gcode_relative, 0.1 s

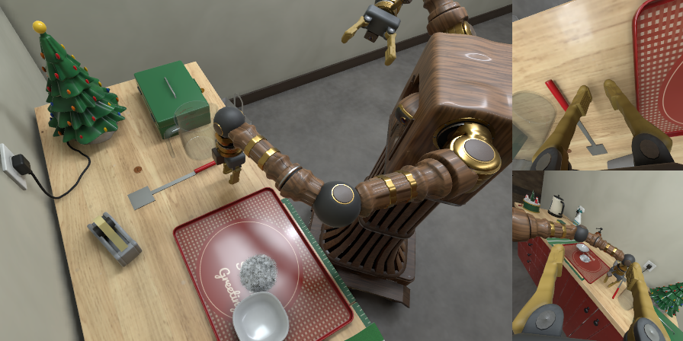R 309 59 348, 14 99 -7, 97 -13 22, 100. L 573 308 42, 0 1 -100, -71 70 1, 22. Camera 384 784 801, 14 -55 -82, -96 -29 4

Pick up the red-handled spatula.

T2 G91 G1 X4.3 Y-5.7 Z-0.1 A2.0 B-1.6 C0.2 S22.3
